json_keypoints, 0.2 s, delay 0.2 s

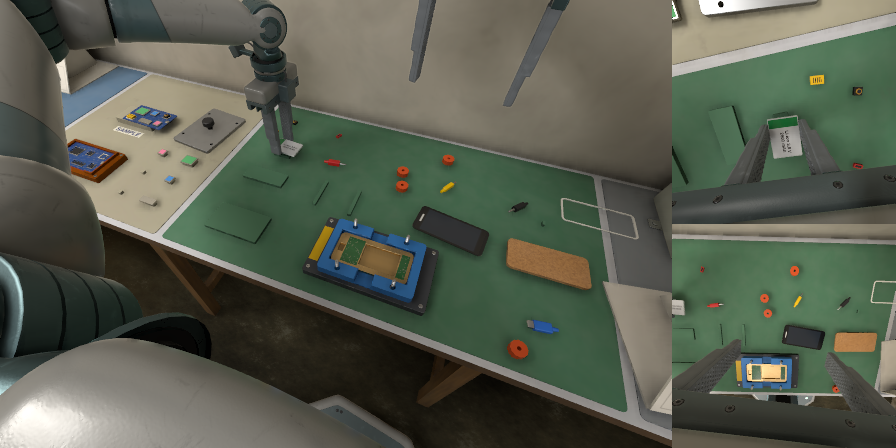R 596 93 279, 0 0 -100, 0 -100 0, 128. L 603 453 34, 0 0 -100, 100 6 0, 45. Base. Camera 122 39 513, 54 30 -79, 48 -88 0
{"right": {"points": [596.4, 92.7, 398.7, 596.3, 166.5, 278.5, 596.1, 18.5, 278.8]}, "left": {"points": [602.6, 453.3, 154.2, 634.9, 455.1, 34.2, 570.3, 451.3, 34.2]}, "base": [0.0, 0.0, 0.000]}

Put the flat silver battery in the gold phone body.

{"right": {"points": [596.2, 92.5, 398.8, 596.1, 166.4, 278.8, 595.9, 18.4, 278.9]}, "left": {"points": [582.5, 417.5, 202.5, 613.4, 419.4, 82.5, 551.5, 415.5, 82.5]}}
